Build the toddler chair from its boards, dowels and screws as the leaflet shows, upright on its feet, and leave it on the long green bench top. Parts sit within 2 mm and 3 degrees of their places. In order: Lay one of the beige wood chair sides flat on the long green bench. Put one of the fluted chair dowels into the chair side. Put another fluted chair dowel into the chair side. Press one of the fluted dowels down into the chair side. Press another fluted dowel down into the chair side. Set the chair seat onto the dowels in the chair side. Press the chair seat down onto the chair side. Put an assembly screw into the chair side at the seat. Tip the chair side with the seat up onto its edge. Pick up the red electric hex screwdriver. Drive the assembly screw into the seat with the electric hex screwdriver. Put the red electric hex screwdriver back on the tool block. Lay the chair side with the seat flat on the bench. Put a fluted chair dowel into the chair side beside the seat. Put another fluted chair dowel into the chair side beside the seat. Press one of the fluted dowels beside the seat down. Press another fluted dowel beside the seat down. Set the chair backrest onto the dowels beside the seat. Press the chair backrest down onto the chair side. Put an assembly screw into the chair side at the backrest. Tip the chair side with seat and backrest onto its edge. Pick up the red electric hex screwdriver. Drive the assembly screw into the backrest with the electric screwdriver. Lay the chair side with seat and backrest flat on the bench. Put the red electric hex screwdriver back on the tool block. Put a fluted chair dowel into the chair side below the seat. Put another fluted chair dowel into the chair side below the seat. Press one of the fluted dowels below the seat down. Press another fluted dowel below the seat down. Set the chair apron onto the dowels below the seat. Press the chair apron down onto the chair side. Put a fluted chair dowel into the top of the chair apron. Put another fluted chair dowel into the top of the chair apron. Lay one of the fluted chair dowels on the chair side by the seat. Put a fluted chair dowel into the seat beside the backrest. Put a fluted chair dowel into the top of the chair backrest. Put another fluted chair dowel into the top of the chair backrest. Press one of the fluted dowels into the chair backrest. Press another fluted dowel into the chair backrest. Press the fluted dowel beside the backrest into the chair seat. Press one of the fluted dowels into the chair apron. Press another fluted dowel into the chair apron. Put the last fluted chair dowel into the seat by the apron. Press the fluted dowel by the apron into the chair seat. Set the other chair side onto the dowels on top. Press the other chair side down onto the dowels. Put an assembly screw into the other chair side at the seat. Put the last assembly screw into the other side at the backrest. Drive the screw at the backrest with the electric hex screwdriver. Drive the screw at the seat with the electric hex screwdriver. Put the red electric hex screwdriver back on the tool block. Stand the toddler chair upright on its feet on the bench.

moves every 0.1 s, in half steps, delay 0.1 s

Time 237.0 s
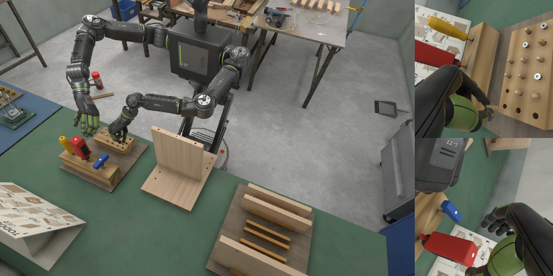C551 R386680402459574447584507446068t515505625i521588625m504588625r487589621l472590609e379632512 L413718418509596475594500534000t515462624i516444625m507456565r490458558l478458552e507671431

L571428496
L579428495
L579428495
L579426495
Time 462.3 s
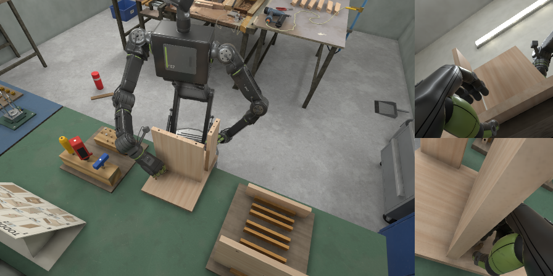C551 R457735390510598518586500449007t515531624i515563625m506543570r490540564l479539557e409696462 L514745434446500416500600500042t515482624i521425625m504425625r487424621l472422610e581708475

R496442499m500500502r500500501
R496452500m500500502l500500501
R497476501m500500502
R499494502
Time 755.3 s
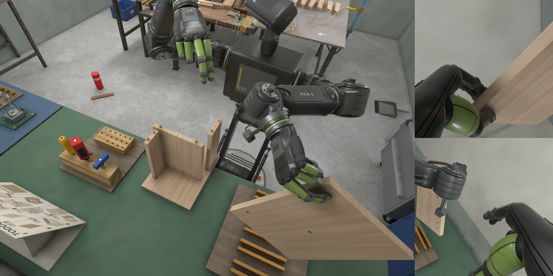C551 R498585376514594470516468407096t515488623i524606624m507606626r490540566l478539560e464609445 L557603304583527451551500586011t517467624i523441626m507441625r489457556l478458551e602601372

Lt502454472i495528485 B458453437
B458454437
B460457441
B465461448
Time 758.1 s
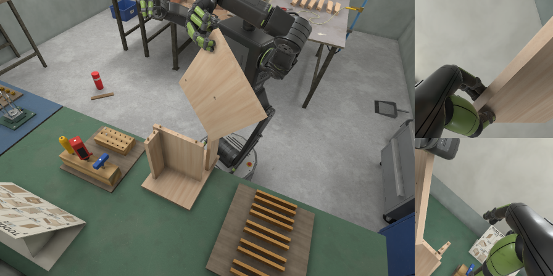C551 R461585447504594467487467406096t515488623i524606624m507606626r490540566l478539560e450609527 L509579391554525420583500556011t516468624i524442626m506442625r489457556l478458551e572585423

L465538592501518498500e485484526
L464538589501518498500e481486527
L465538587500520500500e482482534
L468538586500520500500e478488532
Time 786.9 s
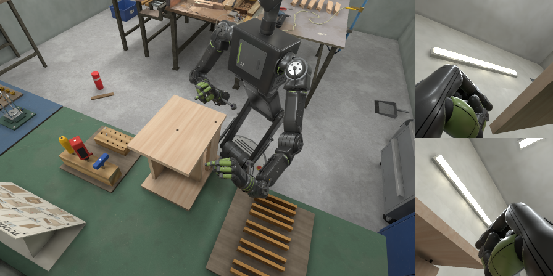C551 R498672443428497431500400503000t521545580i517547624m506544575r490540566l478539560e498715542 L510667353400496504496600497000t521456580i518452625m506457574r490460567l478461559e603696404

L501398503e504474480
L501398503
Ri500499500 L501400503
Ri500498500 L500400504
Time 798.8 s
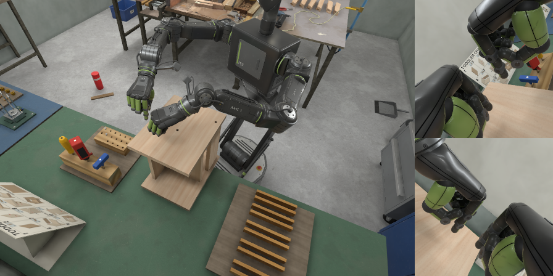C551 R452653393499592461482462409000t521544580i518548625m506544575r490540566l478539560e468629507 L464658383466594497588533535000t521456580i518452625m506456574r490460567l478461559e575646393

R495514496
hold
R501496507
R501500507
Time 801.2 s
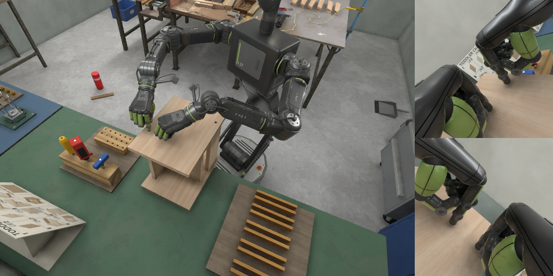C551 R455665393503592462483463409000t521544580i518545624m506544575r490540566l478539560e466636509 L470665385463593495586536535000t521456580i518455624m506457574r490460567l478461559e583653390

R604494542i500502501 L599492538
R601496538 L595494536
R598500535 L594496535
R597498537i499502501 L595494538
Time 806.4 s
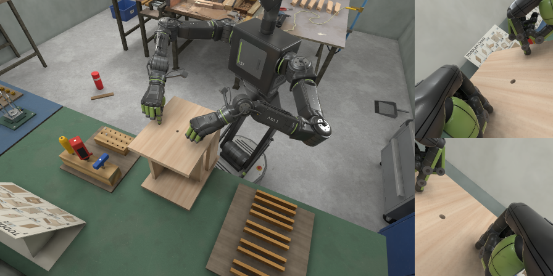C551 R462667402504592460484462409000t521544580i518545624m506544575r490540566l478539560e461633519 L493666384462592495586537535000t521457581i518458622m506457574r490460567l478461559e605655386

R451486455 L398496502i499496502
R448498451i500502501 L404498502i499494502
R469522470 L428512503
R490538492 L455530504i500498501e459506516
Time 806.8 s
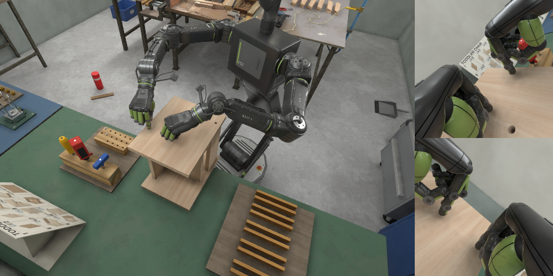C551 R452665393505592462484463409000t521544580i517546624m506544575r490540566l478539560e466637508 L471666384463593496586537535000t521456580i518455624m506456574r490460567l478461559e584654390

R500552504 L481544503
R500568504i499502501 L495564502
R500574500511500500500e502520494 L495572502503500493500i499497501e500528504
R499574497515500500500 L490572503505500487500i500499500
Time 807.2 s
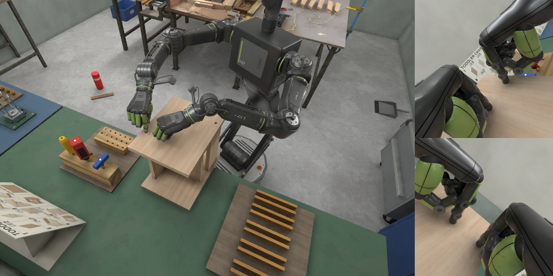C551 R451667393503590458484458410000t521544580i517551626m506544575r490540566l478539560e466641507 L467667384459591493585541534000t521456580i517452625m506456574r490460567l478461559e579655392

R498576495518500499500i501495499 L486574503507500483500i500501500
R499578493520498497500 L486576503509500484500
R486510488501500498500i501493498 L487510490500500500500
Ri501490497 Li501503499
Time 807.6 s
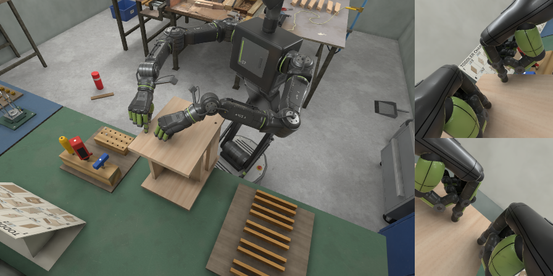C551 R452668394502591459484460410000t521544580i516556627m506544575r490540566l478539560e467640506 L468668385461592494585539535000t521456580i517449625m506456574r490460567l478461559e579655392

Ri501491497 Li501504499
R500514506504500501500i500497499
R501514509i500497499 Li500499500
R509510510i500497499 L512510507i500499500
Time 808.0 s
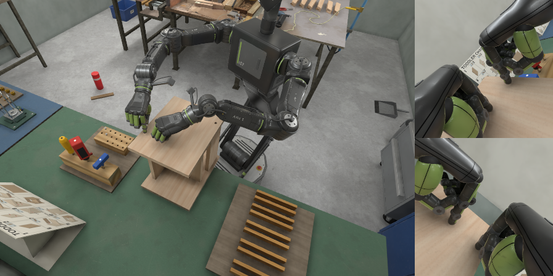C551 R450667391503591458483459410000t521544580i518546624m506544575r490540566l478539560e466640507 L465667383459591493584541535000t521456580i518454624m506456574r490460567l478461559e579655392

R538498518i500497499 L535500516
R573490527e487456533 L563490525i500505498
R597490537502498501500e488450536 L588488533i501507497
R607492541500498500500i500499499e491460533 L599488538i500504499
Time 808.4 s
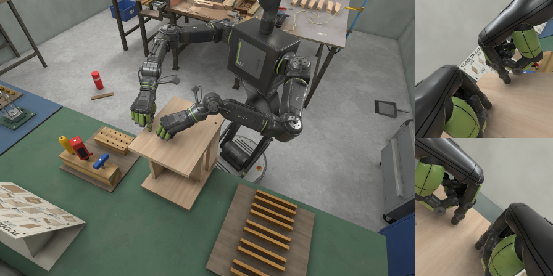C551 R456667394502591459483460410000t521544580i518545624m506544575r490540566l478539560e464635511 L471667386460592493585539535000t521456580i517452624m506456574r490460567l478461559e585656390

R607494541i500501500e494474526 L599494538
R601498538e496488516 L597496537i500500501
R597500537501498498500e497500507 L594498535503502499500i500497501
R597500537e499502502 L594498535i500498501
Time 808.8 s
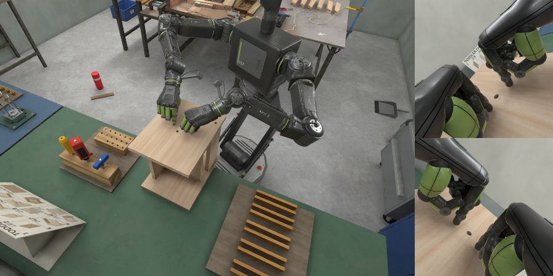C551 R478666402502591459483459410000t521544580i518545623m506544575r490540566l478539560e463628518 L493666393460591493585540535000t521456580i518455624m506456574r490460567l478461559e603656387

R597498539e502500494 L595498536
R593500537e504500489 L595498536
R576512531e503510486 L584506534
R554530522e501520487 L565518526
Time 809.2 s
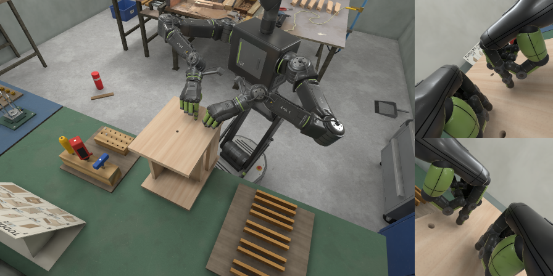C551 R499666409502591459484459410000t521544580i518545623m506544575r490540566l478539560e463628517 L512666400460591494585540535000t521456580i518453624m506456574r490460567l478461559e622654387

R525542512 L535536516
R510558508505498498500i500502501 L512546509501500496500
R507562505512498496500i500501501 L502546505504500491500i500504499
R506562502519498497500 L500546506509502484500
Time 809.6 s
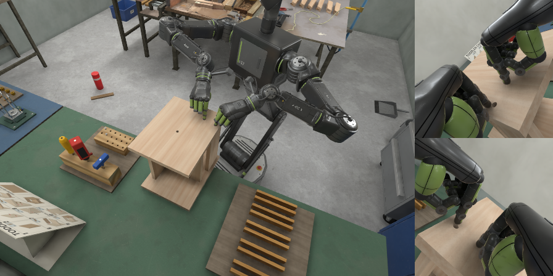C551 R505668413501590456484457411000t521544580i517551625m506544575r490540566l478539560e463632516 L521668404458590492584542534000t521456580i516446626m506456574r490460567l478461559e632654390

R506562496523498496500i501495499 L496546505509502482500i502511497
R503564493523498496500i502490498 L495546502509502482500
R495504491500500500500i502489497 L496504490502500501500i502515496
R495504491498500499500i502487496 Li503516496
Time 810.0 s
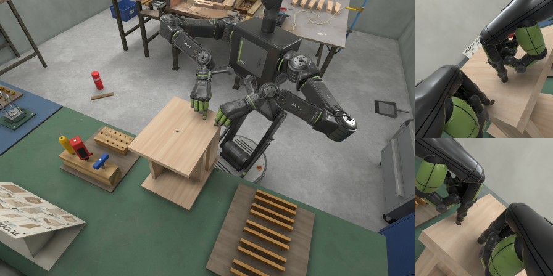C551 R506668414502592461484462409000t521544580i516558627m506544575r490540566l478539560e463629516 L522669405462592493586538535000t521456580i515441627m506456574r490460567l478461559e630654389

Ri502485495 Li502515495
Li502509496
Ri501495498
R497508501i501494498
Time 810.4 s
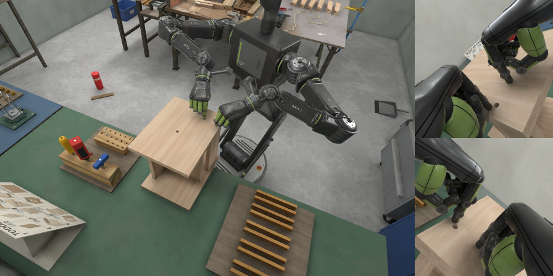C551 R505668412502591459483460410000t521544580i517548625m506544575r490540566l478539560e463630516 L521668403459591493584540535000t521456580i517452625m506456574r490460567l478461559e631654389

R473498491i501494498 Li501510496
R443488481i501493498 Li501511496
R415486476e495488517 Li501512495
R404490481i500501500e494488519 L498508499i501510496
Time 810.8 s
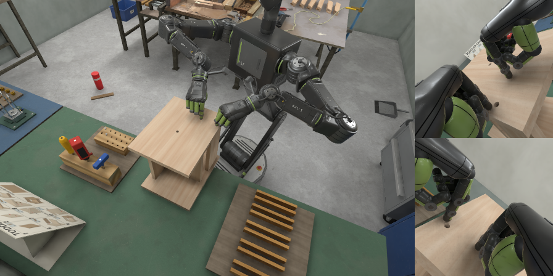C551 R500667410502592460484461409000t521544580i518544623m506544575r490540566l478539560e463629517 L521668403459591493585540535000t521456580i517452625m506456574r490460567l478461559e631654389

R401494484499500502500i499503501 L476498480
R401496484 L451488456i501507497
R400496481i500502501 L430488438i501504498
R403500483i500502501 L426492432i500498501
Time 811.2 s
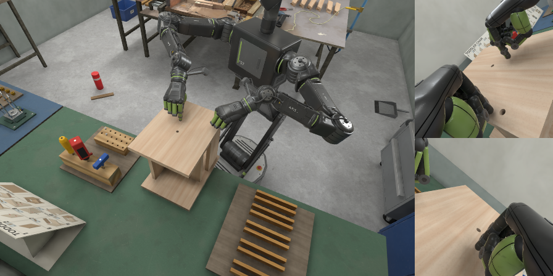C551 R479666406502592460484461409000t521544580i518545623m506544575r490540566l478539560e462628521 L516667398461592494585539535000t521456580i518459622m506456574r490460567l478461559e626654388

R428514491i500502501 L438506440i499494502
R460530497499502502500 L452518453497500501500
R484542502 L476534475
R493560506i499501500 L494552493i499494502
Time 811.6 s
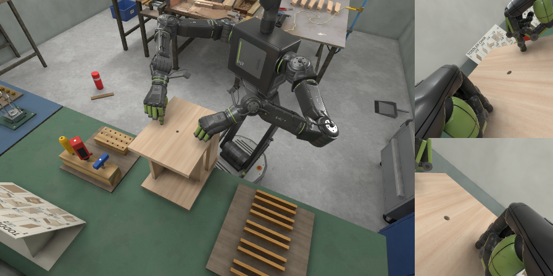C551 R464667403503592460484461409000t521544580i518547624m506544575r490540566l478539560e461630520 L503668386461592494585538535000t521456580i518456623m506456574r490460567l478461559e614657387

R494566504509500499500 L499558497501498492500
R492568499517500496500i500498500 L494560498506500485500i499494502
R491570496521500496500 L490562498507500481500
R492572499523500496500i501494498 L490564498508502480500
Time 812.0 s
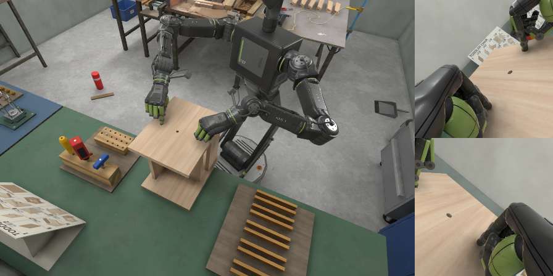C551 R464668405502591458484459410000t521544580i516554626m506544575r490540566l478539560e461632520 L503668385459591493585541534000t521456580i517451625m506456574r490460567l478461559e614658387

R490574492i501490497e506506485 L486564492i500499500
R485574483i502488496 L482566486e496506500
R484576481i502488496 L481566482i500499500
R490508494501500498500i501492497 L494508493501500498500i499498501
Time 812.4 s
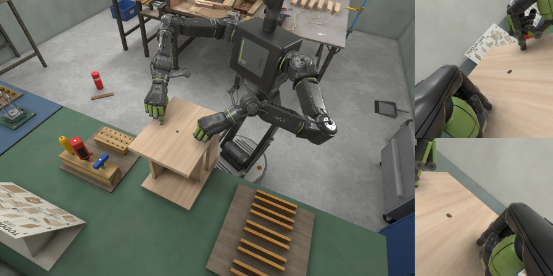C551 R464667404503592461484462409000t521544580i516552626m506544575r490540566l478539560e462631518 L502668385462592494586537534000t521456580i517453624m506456574r490460567l478461559e611657386

R487508488 Li499495502
Ri501492497 Li499497501
hold
Ri499503502 Li499494502
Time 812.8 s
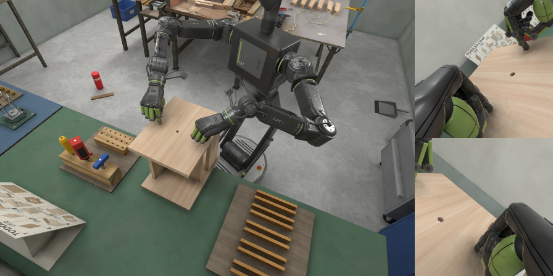C551 R462667401504591460484461409000t521544580i519540621m506544575r490540566l478539560e462631518 L500668384462592495586537534000t521456580i518456623m506456574r490460567l478461559e612656386

Ri499503502 L484504502
Ri499503501 L447494498i499496501
R492504493i500501500 L416488499
R474492483 L400490501i500499500
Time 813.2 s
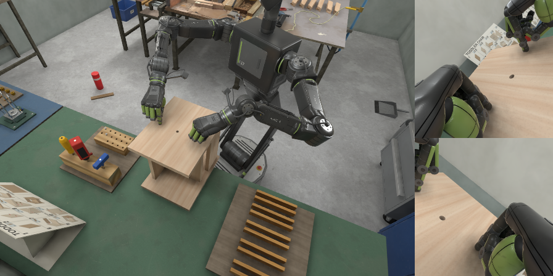C551 R462667402504592460484461409000t521544580i518543623m506544575r490540566l478539560e462631518 L496668384463593495587536534000t521456580i517451625m506456574r490460567l478461559e607656386

R457488468 L398494502i500501500
R447494455i500501500 L399494505i500499500
R459512462 L416504505i500499500
R483532484i500502501 L445522504e449502519
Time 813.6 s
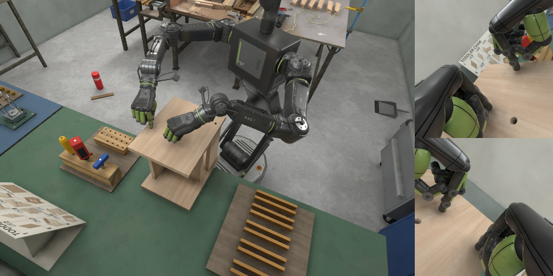C551 R453666394505592461484462409000t521544580i518544623m506544575r490540566l478539560e465635510 L474667383464593496587535534000t521456580i517453624m506456574r490460567l478461559e585655389

R498546499501502503500 L471538503
R499568502e503526493 L488562502i500498501
R498578499i499503501 L493574501
R499580497513498499500i499503501 L490578503504498489500i500498501
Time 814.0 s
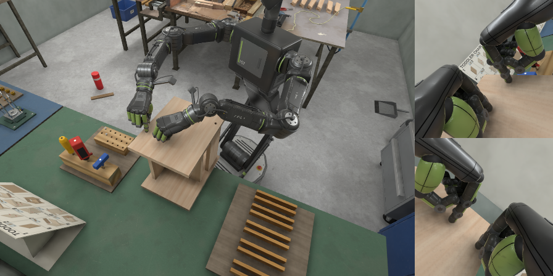C551 R451667393503591458484459410000t521544580i518547624m506544575r490540566l478539560e467638507 L467667384460591494585540534000t521456580i518454624m506456574r490460567l478461559e579656392

R498582495520498499500 L487580501506498485500
R499584493522498498500 L484582502507500483500i500501500
R497586490520498497500i500496499 L482582501507500483500
R486510488501500498500 L487510488501500498500i500503499
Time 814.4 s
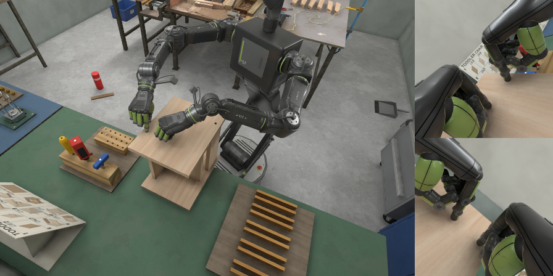C551 R452668394502592460484461410000t521544580i516554626m506544575r490540566l478539560e467638506 L468668384460592493585539535000t521456580i517449625m506456574r490460567l478461559e578656392

Li500502499
Ri501494498 L488510491500500500500i500502499
Ri500497499 L504512506i500499500
Li500498501
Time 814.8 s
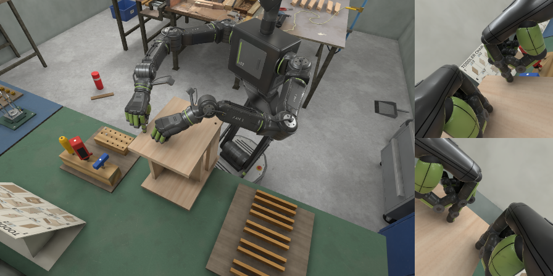C551 R449667392503591458483460410000t521544580i517546624m506544575r490540566l478539560e466638507 L465668382460591494585540535000t521457580i518457623m506456574r490460567l478461559e579656392

R514510508i500498499 L513506510
R544498513e494468519 L536496523i499498501
R577490522502498501500i500498499 L564488534i499499500
R600490536i500499500 L588488538
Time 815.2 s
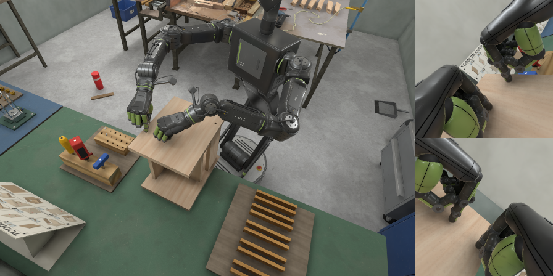C551 R453667393503591460483461410000t521544580i517546624m506544575r490540566l478539560e466635509 L468668384461592493585539535000t521456580i517452625m506456574r490460567l478461559e582656391

R607494541 L599490538
R605496540i500501500 L599494538i500498501e581498485
R601500538501498498500i500502501 L597498537i500498501
R597502537e499492508 L594500535
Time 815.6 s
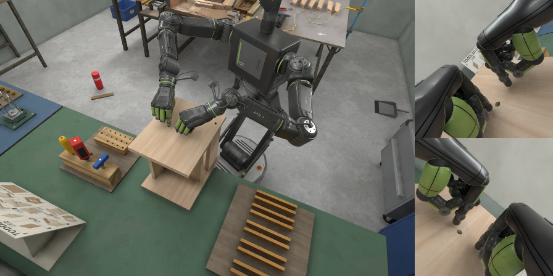C551 R474666400501591460484460410000t521544580i518545624m506544575r490540566l478539560e464625516 L488666392460592493585540535000t521456580i517454624m506456574r490460567l478461559e598657387

R597502537e499498502 L593500537
R599498538501500498500e501500496 L595498538
R591504537e504502489 L594500535
R574516530 L584508534
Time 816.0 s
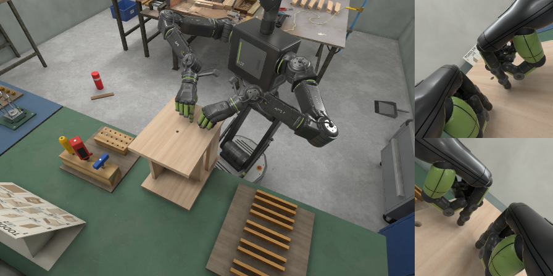C551 R495666407502592460484461410000t521544580i518548624m506544575r490540566l478539560e464624517 L508666399460592493585539535000t521456580i518452625m506456574r490460567l478461559e617656387

R552530521 L562520527
R525548512 L533536515
R510562508505498498500i500496499 L510546506503502497500
R505562504512498496500i501495499 L502546505506502490500
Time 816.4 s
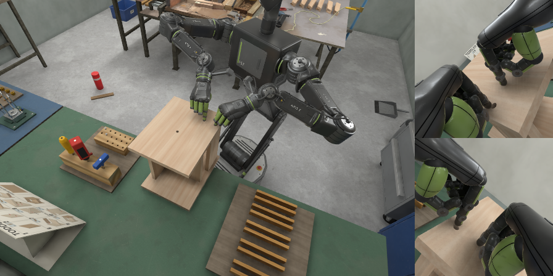C551 R505668412501590457483458411000t521544580i516554626m506544575r490540566l478539560e464627515 L521669404459591492584541535000t521456580i517447626m506456574r490460567l478461559e630655389

R496498490503500499500i502489497 L494500493501500498500i501506499
Ri502484496
Ri502485495 Li501509497
Ri501495498 Li500505498
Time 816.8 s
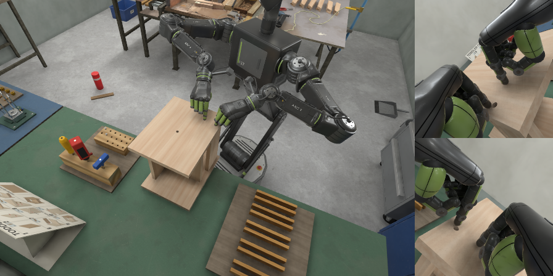C551 R505668411501590456483457411000t521544580i517549625m506544575r490540566l478539560e464628516 L520668403458590492584542535000t521456580i517450625m506456574r490460567l478461559e631655390

R501506507i500498499 Li501506498
R491492516499500504500i500498500 L513494501500496494500i500503499
R474468533495498507500i500498500e487480544 L531474493502492484500i501505499
R451456553488496513500i500498499e478480575 L550466488503490475500i501505498
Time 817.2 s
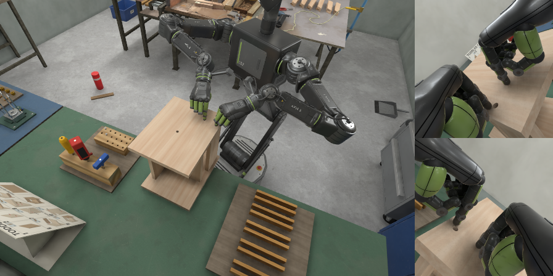C551 R505667412501590457484457411000t521544580i517547624m506544575r490540566l478539560e463627516 L521668403460591492584540536000t521456580i517452625m506456574r490460567l478461559e631655389

R433468570483494517500i500501500e470504602 L564480485503488471500i500501500
R425482580481494516500e471526615 L572498482503488467500
R421488578482494519500e481528617 L574504478503486465500i499496501
R420490576482494519500i500501501e492530617 L572504475503486465500i500498501
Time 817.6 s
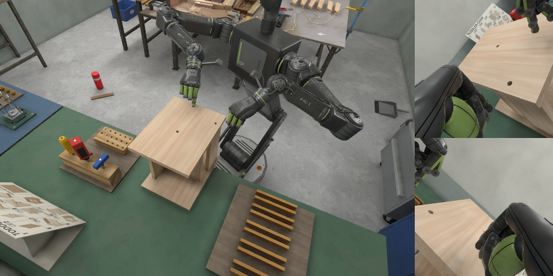C551 R491660425493584446492446416000t521544580i517547624m506544575r490540566l478539560e458628537 L535665399480598491587522544000t521456580i518455624m506456574r490460567l478461559e635648390

R423492575482494519500e501534617 L572506475503486467500
R423490575482494519500e511534612 L555504481502488473500
R421492574482492519500e520534607 L527502491i500499500
R418502560483494517500e520540584
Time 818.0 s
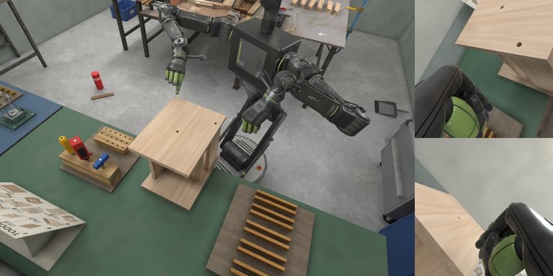C551 R474658440484574435504435424000t521544580i517548625m506544575r490540566l478539560e458634562 L550666394504600493585501552000t521456580i518453624m506456574r490460567l478461559e639645392

R417518536483494517500e513554553
R430542498487496512500
R453558455493498506500
R479548444
